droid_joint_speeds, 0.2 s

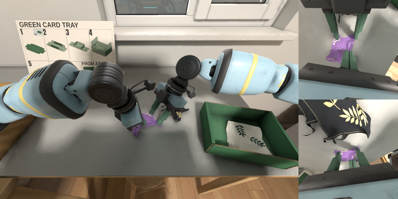R joints 129 29 -96 94 119 -68 119, 495 -27 797, -26 46 -85, -87 -49 0, 46. L joints 118 30 -78 117 81 -80 11, 464 23 804, 12 -33 -94, -96 -27 -3, 2. Torso joints 251. Base. Head 0 46. Camera 238 0 1153, 70 0 -71, 0 -100 0

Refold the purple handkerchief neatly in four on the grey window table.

[0.00, 0.00, 0.00, 0.00, 0.00, 0.00, 0.00, 0.58, 0.00, 0.04, 0.02, 0.04, 0.02, -0.01, -0.01, 1.00, 0.000, 0.000, 0.000, 0.00, 0.00, 0.00]
